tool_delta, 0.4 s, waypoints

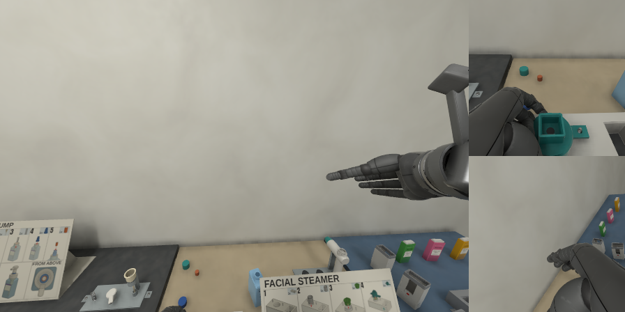R 246 135 314, -50 49 72, 86 15 49, 96, tips 15 -12 123, 21 106 124, 4 106 125, -13 107 122, -28 104 102. L -148 639 301, 58 79 19, 31 0 -95, 39, tips 15 -11 124, 15 -85 126, 6 -45 63, -10 -43 56, -22 -42 51. Base. Head -20 16. Camera 749, 0 28 96, 100 0 0

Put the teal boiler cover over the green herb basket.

R500500500500500500500 L497500505500500500485t502471495i503530495m500500500r500500500l501500500 B500500500
